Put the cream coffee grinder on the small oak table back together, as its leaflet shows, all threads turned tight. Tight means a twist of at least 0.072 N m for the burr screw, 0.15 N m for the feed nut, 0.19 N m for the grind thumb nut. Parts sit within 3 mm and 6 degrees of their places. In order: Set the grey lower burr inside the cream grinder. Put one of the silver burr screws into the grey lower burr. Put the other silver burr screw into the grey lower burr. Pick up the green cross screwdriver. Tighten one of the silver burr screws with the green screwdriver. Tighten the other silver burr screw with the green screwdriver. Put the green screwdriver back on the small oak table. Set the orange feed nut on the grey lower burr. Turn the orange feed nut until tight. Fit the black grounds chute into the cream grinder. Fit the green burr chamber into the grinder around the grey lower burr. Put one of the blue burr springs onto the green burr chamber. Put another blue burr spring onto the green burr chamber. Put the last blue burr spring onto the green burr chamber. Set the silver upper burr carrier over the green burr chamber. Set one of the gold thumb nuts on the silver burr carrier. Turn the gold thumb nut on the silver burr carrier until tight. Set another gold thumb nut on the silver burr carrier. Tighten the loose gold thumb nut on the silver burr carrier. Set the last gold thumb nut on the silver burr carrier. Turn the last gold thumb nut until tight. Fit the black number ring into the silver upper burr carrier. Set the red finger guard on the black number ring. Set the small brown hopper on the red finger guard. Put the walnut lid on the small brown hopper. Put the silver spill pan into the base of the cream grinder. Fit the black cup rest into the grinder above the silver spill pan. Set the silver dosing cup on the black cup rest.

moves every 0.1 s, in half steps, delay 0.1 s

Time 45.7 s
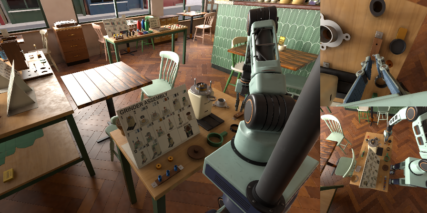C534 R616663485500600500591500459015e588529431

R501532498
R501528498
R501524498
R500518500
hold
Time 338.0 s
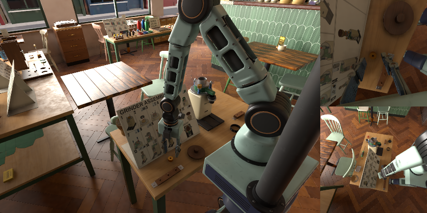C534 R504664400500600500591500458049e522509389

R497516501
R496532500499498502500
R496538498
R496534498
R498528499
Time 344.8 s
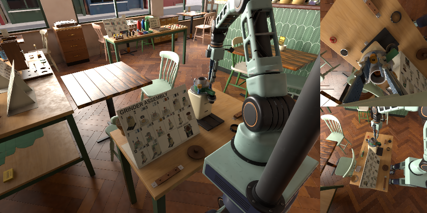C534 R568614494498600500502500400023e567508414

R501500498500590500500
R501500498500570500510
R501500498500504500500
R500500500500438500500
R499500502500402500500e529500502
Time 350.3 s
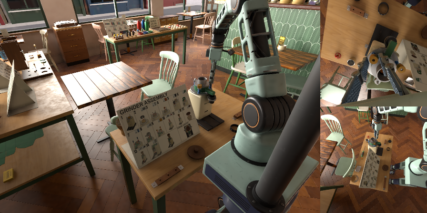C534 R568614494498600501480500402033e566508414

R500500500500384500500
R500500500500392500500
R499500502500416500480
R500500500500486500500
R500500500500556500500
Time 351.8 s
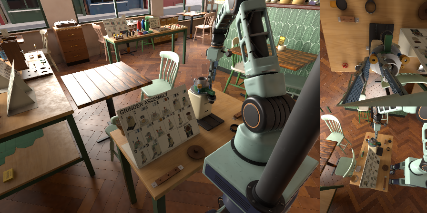C534 R568614494498600501439500421024e563508413

hold
hold
R501500498500462500510
R500500500500420500508
R499500502500400500500
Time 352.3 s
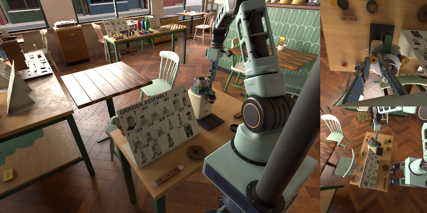C534 R568615494498600501448500414027e563508414

R499500502500392500500
R500500500500390500500
R500498500500390500500
R499498502500398500500e529502502
R499500502500420500481
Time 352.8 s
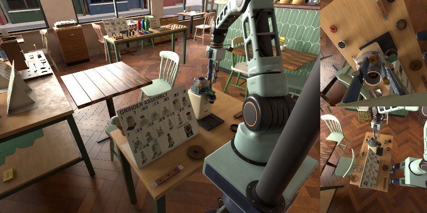C534 R568614494499600500546500411032e570508414

R500500500500488500500
R498500499500560500500
R501500498500598500500
R501500498500612500500
R501500498500616500500
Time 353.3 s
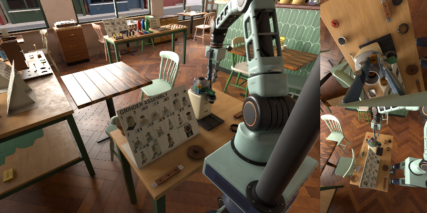C534 R568614494499600500538500407025e570508414

R501500498500614500500
R501500498500606500500
R501500498500586500510e485500499
R501500498500514500508
R500500500500442500500
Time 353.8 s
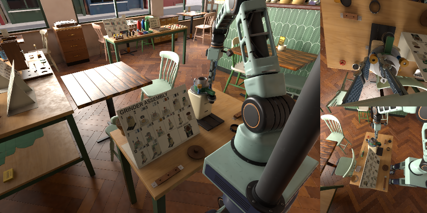C534 R568615494498600501443500418028e563508414

R499500502500402500500
R499500502500388500500
R500500500500384500500
R500500500501386498500
R499500502501392498500
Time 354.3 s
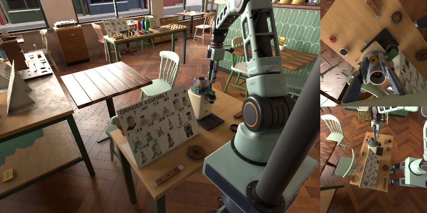C534 R568615494498600500523500403033e569508414

R499500502500414500480
R500500500500486500500
R500500500500558500500e496500500
R501500498500598500500
R501500498499612502500
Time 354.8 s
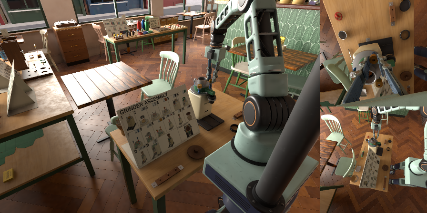C534 R568615494500600500556500417024e571508414

R501500498499614502500
R501500498500614500500
R501500498500608500500
R501500498500586500510
R501500498500514500500
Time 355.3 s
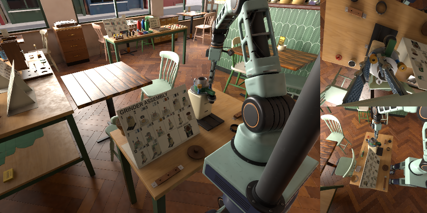C534 R568615494498600501455500411023e564508414

R500500500500442500500
R501500503500402500500
R499500502500388500500
R500500500501384498500
R500500500501386498500e530500503
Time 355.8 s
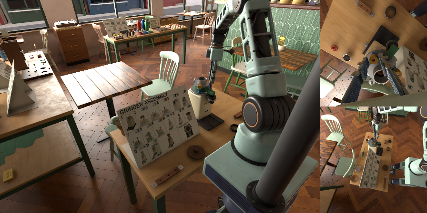C534 R568615494498600500502500400033e567508414

R500498500500394500500
R500500500500414500480
R499500502500486500500
R499500502500560500500
R501500498500598500500
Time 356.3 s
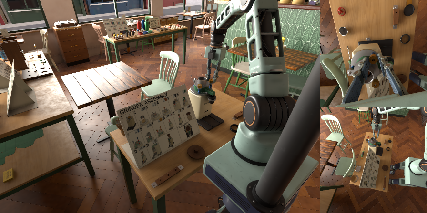C534 R568615494499600500569500427025e572508415

R501500498500612500500
R501500498500616500500
R501500498500614500500
R501500498500606500500
R501500498500584500510e487500500
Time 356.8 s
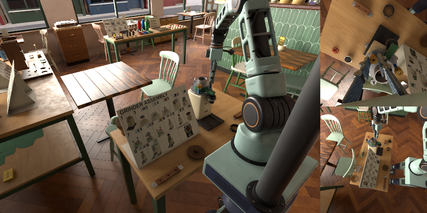C534 R568615494498600501473500404024e565508414

R501500498498516499508
R501500498500442500500
R499500502500402500500
R499500502500388500500
R499500502500386500500
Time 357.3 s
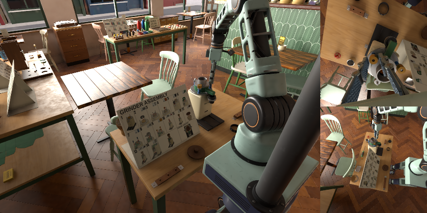C534 R568615494498600500480500402033e566508414

R500500500500386500500
R500500500500394500500
R499500502500416500481
R499500502500484500500
R500500500500556500500
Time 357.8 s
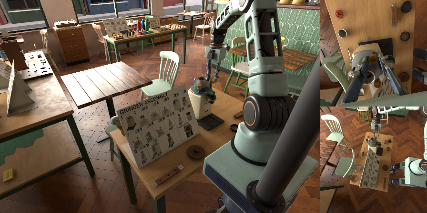C534 R568615494499600500572500430031e572508415

R501500498500594500500e486500497
R501500498500610500500
R501500498500614500500
R501500498500612500500
R501500498500602500500
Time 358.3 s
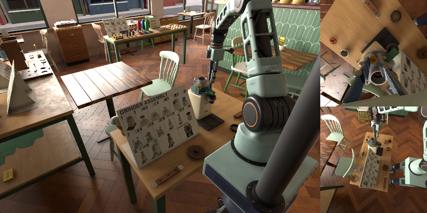C534 R568615494498600500498500400025e567508414

R501500498500588500500
R501500498500554500500
hold
hold
hold
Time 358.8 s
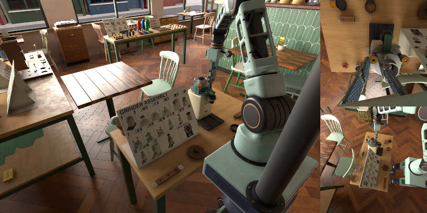C534 R568615494498600501439500421025e563508414

R501500498500462500510
R500500500500420500508
R499500502500400500500
R499500502500392500500
R500500500500390500500e530498503
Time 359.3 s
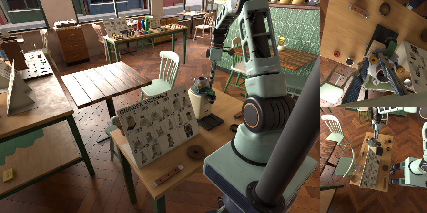C534 R568615494498600500484500401033e566508414

R500498500501390498500
R499498502500396500500
R497500501500418500480
R500502500500488500500
R500500500500560500500
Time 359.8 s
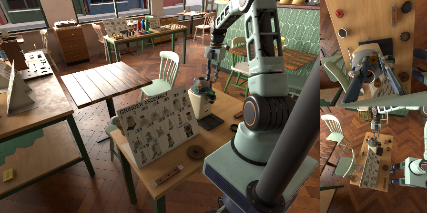C534 R568615494500600499572500430033e572508415

R500500500500598500500
R503500499500612500500
R503500499500616500500e481500497
R503500499500614500500
R503500499500606500500
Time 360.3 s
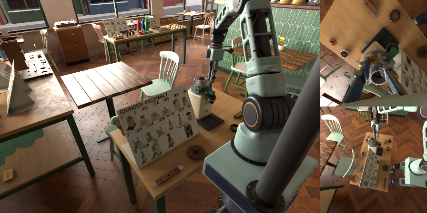C534 R568615494499600500495500400023e567508414

R501500498500586500510
R501500498500516500500
R501500498500442500500
R502500501500402500500
R500500500501388498500
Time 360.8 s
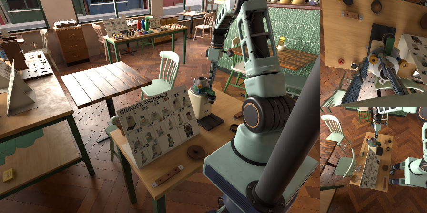C534 R568615494498600501460500408033e565508414

R499500502501384498500
R497498501500386500500
R500500500500394500500
R500500500500414500480e526502503
R500500500500486500500
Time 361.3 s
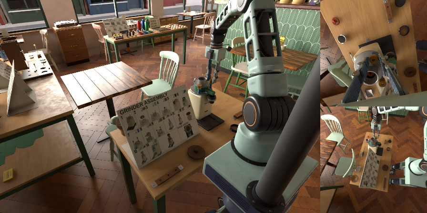C534 R568615494499600500561500420033e571508414

R500500500500560500500
R501500498500598500500
R501500498499612502500
R501500498499616502500
R501500498500614500500
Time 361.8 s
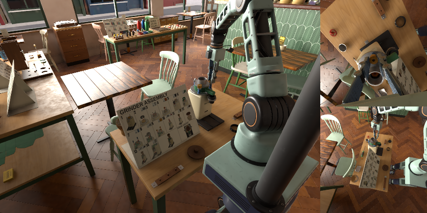C534 R568615494498600500517500401024e568508414

R501500498498608499500
R501500498498586499510
R500500500498514499509
R500500500500442500500
R500500500500402500500e529498502
